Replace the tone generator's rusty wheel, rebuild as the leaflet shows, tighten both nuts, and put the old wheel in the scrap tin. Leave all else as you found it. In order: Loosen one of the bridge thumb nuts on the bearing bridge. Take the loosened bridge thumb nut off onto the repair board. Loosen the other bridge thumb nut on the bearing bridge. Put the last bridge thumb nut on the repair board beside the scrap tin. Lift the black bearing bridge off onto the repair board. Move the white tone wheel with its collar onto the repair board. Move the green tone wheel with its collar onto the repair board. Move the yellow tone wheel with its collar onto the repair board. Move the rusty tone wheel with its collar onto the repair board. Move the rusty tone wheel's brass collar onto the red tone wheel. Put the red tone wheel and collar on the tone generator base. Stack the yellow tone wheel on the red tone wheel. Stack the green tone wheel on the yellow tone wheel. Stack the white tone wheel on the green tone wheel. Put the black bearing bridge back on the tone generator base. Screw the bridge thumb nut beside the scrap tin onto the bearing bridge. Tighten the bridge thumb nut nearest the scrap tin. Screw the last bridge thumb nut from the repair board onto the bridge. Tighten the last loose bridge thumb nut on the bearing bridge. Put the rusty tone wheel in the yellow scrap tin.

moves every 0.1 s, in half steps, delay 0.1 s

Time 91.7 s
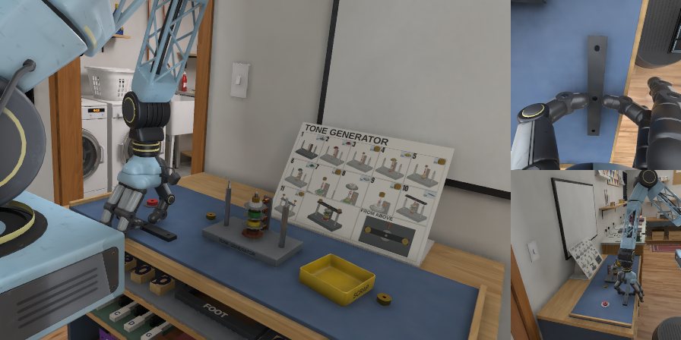C515 R441597463500600500442500419020t500477658i530597676m500520660r470594677e478431411

R500500500t500494500i500511494m500506500r500513494
Ri500519488r500519489
Rt500497500i500520487r500517490
Rt500499500i500514490r500514490
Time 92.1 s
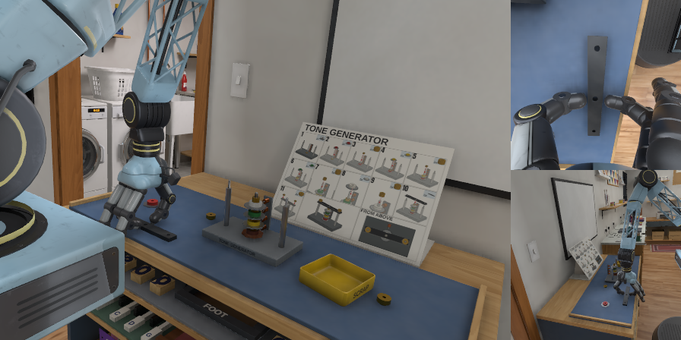C515 R442597463500600500442500419031t500471658i530611668m500526660r470608669e478431411

R500498500i500510492r500512490
R500488500t500499500m500501500r500509492
R500476498r500506495
R505454497500502500500i500502498m500501500
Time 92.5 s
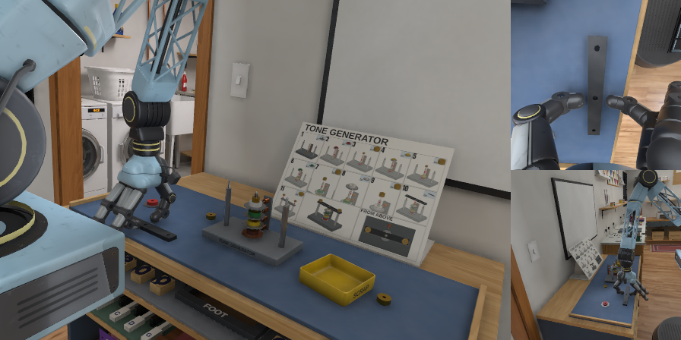C515 R442595463500600500442500419033t500471658i530623659m500527660r470622659e478429409

R511434499500504500500
R530420497500510500500
R547416495500516502500
R566424492500520502500
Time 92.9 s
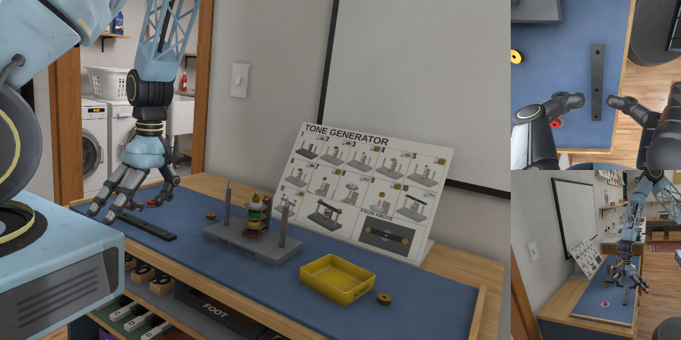C515 R446580463501600500437501422034t500470658i530624657m500527660r470624657e478420394

R583438490500524500500e518476426
R593452490500524500500e522484435
R599462490498526501500e518488445
R602466488498526501500e516492452
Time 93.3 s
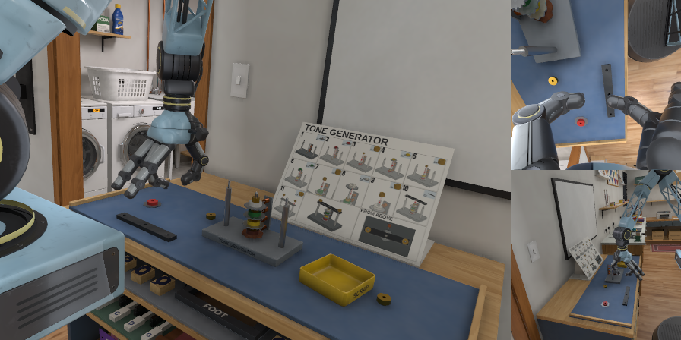C515 R464567461500600501425501434034t500470658i530625657m500527660r470624657e482416380

R602466488500526500500e513492456
R602466488500526498500e512492460
R598468487500524498500e511496466
R589470489498520500500
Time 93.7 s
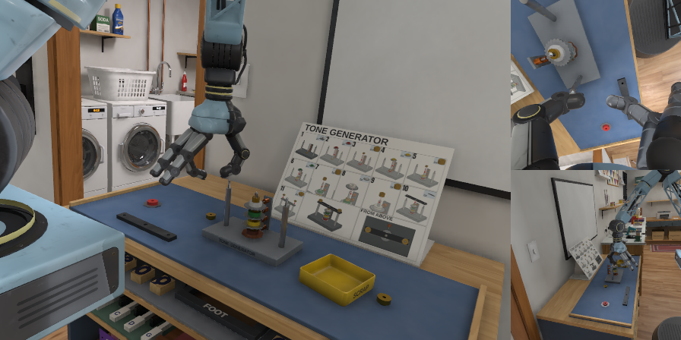C515 R486560459500600501413500450034t500470658i530624657m500527660r470624657e485414370

R579476491498516500500
R565490494500512498500
R553504495500508498500
R536520497
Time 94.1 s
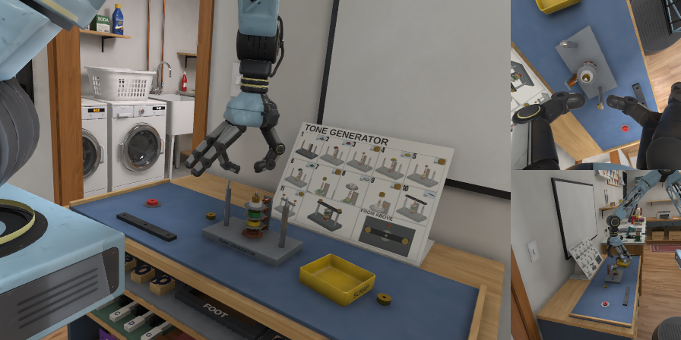C515 R503556457500600500408500460034t500470658i530624657m500527660r470624657e489415367

R519530497500502500500
R506524500
R502514500
hold
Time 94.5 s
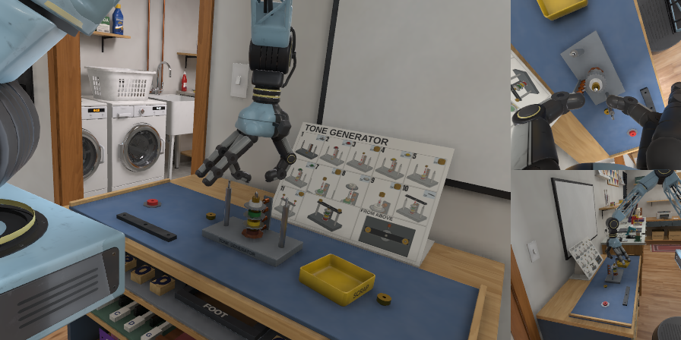C515 R506561456499600500408500462034t500470658i530624657m500527660r470624657e492418369

hold
hold
R498508500
R498520500
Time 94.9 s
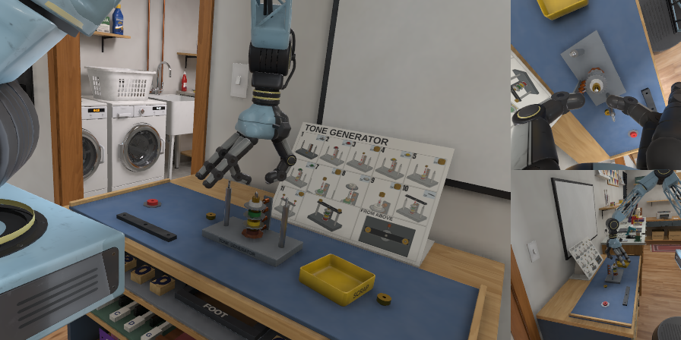C515 R507562456500600500408500462034t500470658i530624657m500527660r470624657e492418369

R498534500
R498542500
R500540498
R500532500t500502500m500498500
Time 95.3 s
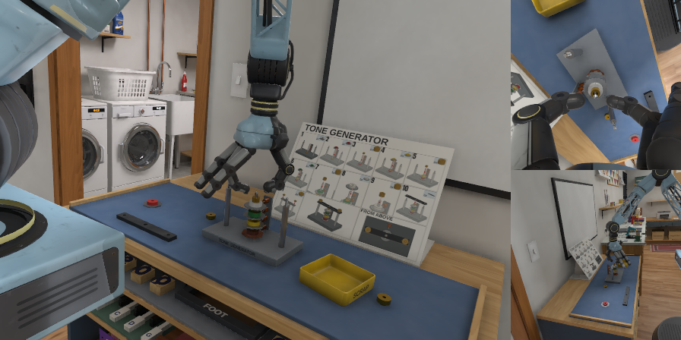C515 R506570456500600500408500462034t500470658i530624657m500527660r470624657e496421373

R498520500t500506500m500495500
R500512500t500509500m500491500
R500504498500502498500t500507500m500493500
R500500500500504498500t500500499i500499501m500497498r500499501
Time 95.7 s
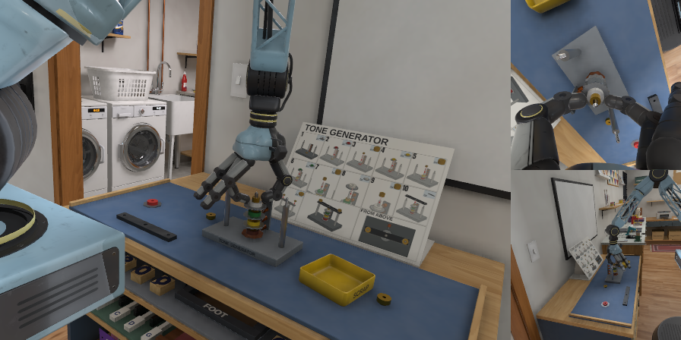C515 R506574456500600500408500462022t500476658i530624657m500522660r470624657e497423374

Rt500501498i500494505m500495497r500494505
Rt500503497i500493506m500493496r500493506
Ri500492506r500492506
Rt500506498i500492506m500492498r500492506
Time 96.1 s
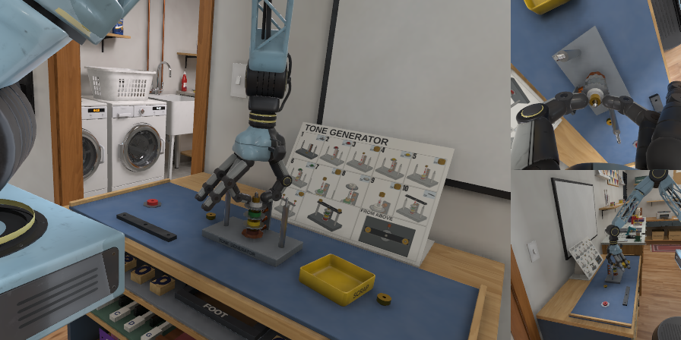C515 R506574456500600500407501463021t500476658i530619662m500520659r470619662e496422375

R500498500i500492506r500492506
R500488500i500492505m500492497r500492505
R500476500i500492505r500492505
R500454500t500506497i500492505m500491496r500492505
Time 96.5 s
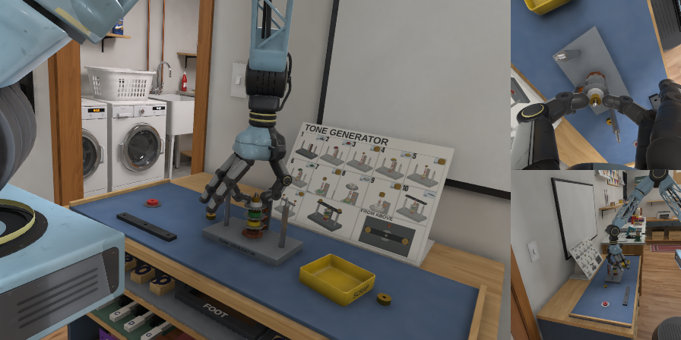C515 R506572456501600500407501463020t500477658i530609669m500520660r470608669e495421373

R499438498i500492505r500492505
R499436498i500492504r500493504
R497448495
R494468484
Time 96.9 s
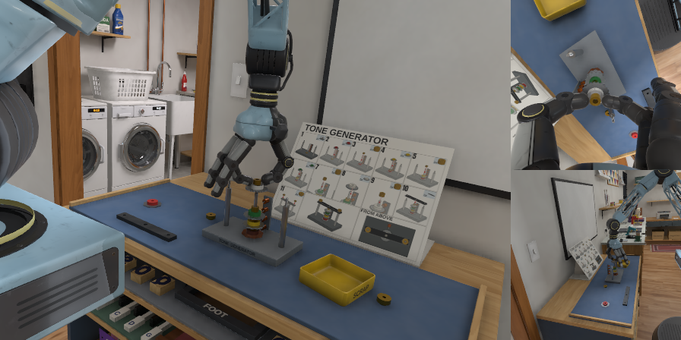C515 R506560456501600501407501463020t500477658i530599675m500520660r470600675e489416367

R489488468i500496501r500498501
R482510454
R477526443
R473536427498500501500
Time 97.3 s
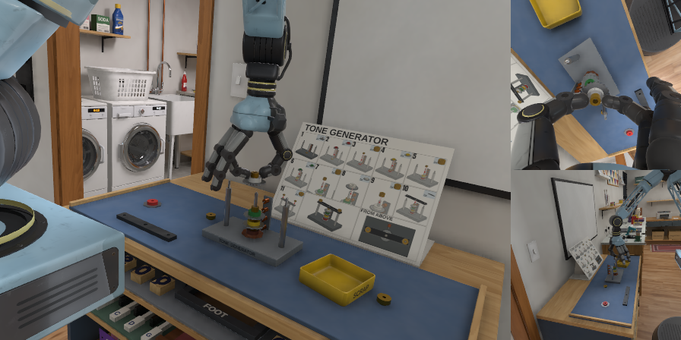C515 R503559448501600501407501463020t500477658i530594676m500520660r470598675e484412362

R467542416
R466548413
R468556420
R478574439500498500500
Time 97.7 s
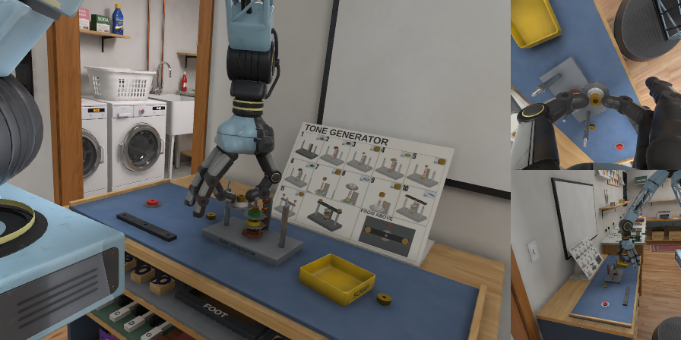C515 R496569430500600500407500463020t500477658i530594676m500520660r470598676e481410359

R485588459
R492590482
R497580495
R498560500
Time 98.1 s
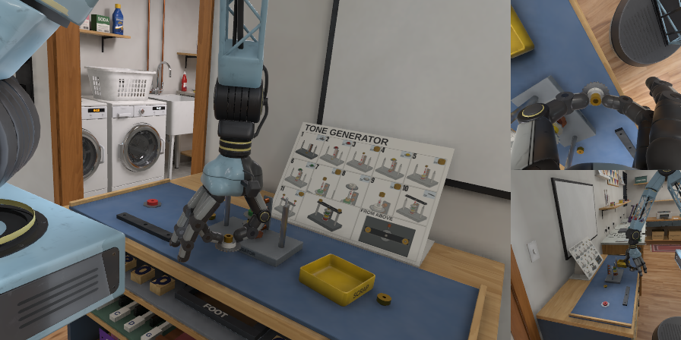C515 R493588423500600500407500462020t500477658i530594676m500520660r470597676e490417370

R500542500t500505498m500493497r500499500
R500526498t500502499m500498499r500499500
R500514500t500499500m500501500r500501500
R500504500500502500500r500501500
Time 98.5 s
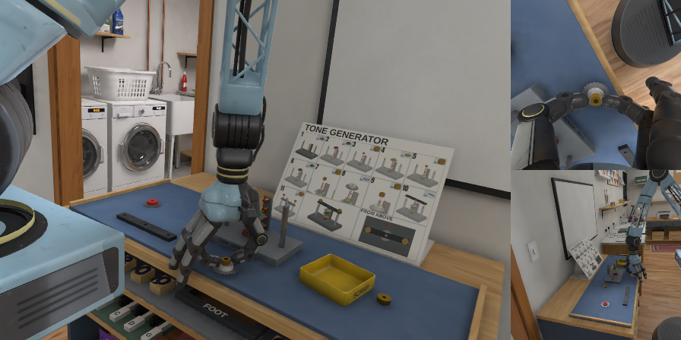C515 R493596423500600500407500463020t500477658i530594676m500520660r470596676e492421377

R500500500t500498500m500501500
R500500500500502500500t500497500i500506498m500503500r500505497
Rt500495500i500518491m500506500r500514491
Rt500495500i500520489m500506500r500516490
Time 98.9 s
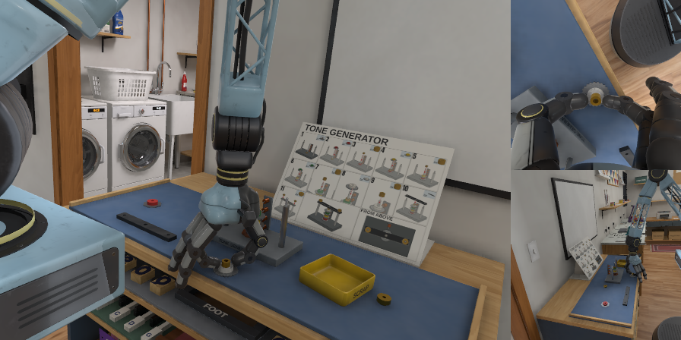C515 R493597423500600500407500464024t500475658i530598675m500522660r470600674e492421377

Ri500518488r500516489
Ri500513490r500513490
R500498500i500509493r500510492
R500490500i500506495
